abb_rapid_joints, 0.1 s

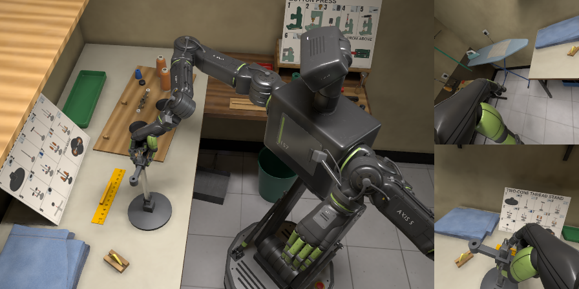R joints 92 76 -87 133 47 -79 119, 472 -293 291, 40 32 -86, 67 -74 3, 12, tips 16 29 124, 16 66 125, 7 45 63, -10 43 56, -22 42 51. L joints 124 70 -74 129 98 -100 60, 342 257 447, 0 -1 -100, -100 0 0, 96, tips 15 12 123, 21 -106 124, 4 -106 125, -13 -107 122, -28 -104 102. Torso joints 467. Base. Camera 793 489 1311, -41 -52 -75, -80 60 2
T_ROB_R: MoveAbsJ [92.0,75.9,-87.0,132.7,47.4,-78.5,118.6], vmax, fine, tool0;
T_ROB_R: g_MoveTo 11.7;
T_ROB_R: Set_thumb [16.0,28.8,124.0];
T_ROB_R: Set_index [15.7,66.4,125.1];
T_ROB_R: Set_middle [6.5,44.6,63.0];
T_ROB_R: Set_ring [-9.9,43.1,56.0];
T_ROB_R: Set_little [-21.8,41.8,50.6];
T_ROB_L: MoveAbsJ [124.3,70.2,-74.5,129.1,97.9,-100.4,59.8], vmax, fine, tool0;
T_ROB_L: g_MoveTo 96.0;
T_ROB_L: Set_thumb [15.1,12.0,123.1];
T_ROB_L: Set_index [21.1,-105.7,124.2];
T_ROB_L: Set_middle [4.0,-106.2,125.3];
T_ROB_L: Set_ring [-12.5,-106.9,121.5];
T_ROB_L: Set_little [-28.1,-104.4,102.2];
Set_torso [467.0];
Set_base [0.0,0.0,0.0];

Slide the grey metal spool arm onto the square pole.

T_ROB_R: MoveAbsJ [89.4,75.9,-92.4,132.8,40.5,-74.8,122.7], vmax, fine, tool0;
T_ROB_R: g_MoveTo 0.0;
T_ROB_R: Set_thumb [17.6,43.3,120.0];
T_ROB_R: Set_index [17.5,52.3,121.1];
T_ROB_R: Set_middle [6.5,44.6,62.9];
T_ROB_R: Set_ring [-10.0,42.9,55.8];
T_ROB_R: Set_little [-21.4,41.9,50.6];
T_ROB_L: MoveAbsJ [124.4,70.1,-74.4,129.0,98.0,-100.5,59.7], vmax, fine, tool0;
Set_torso [465.9];
